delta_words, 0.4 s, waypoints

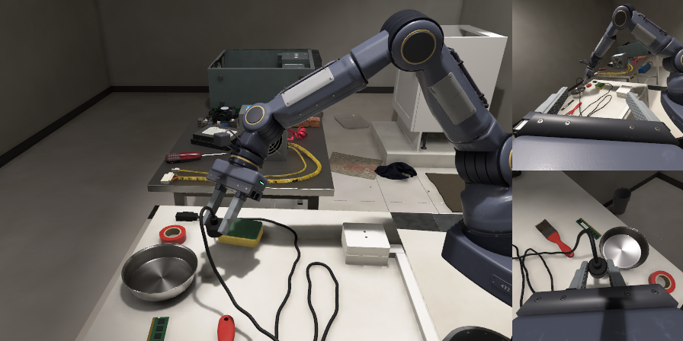R -87 438 637, -43 71 -55, -78 0 62, 34. L 374 271 319, -63 7 78, 74 38 56, 110. Camera 567, -1 45 89, 100 2 0

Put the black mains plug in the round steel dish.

R left 111 down 27 near 22 tipaway 2 cw 11 tipright 2 close 34 L right 0 tipaway 0
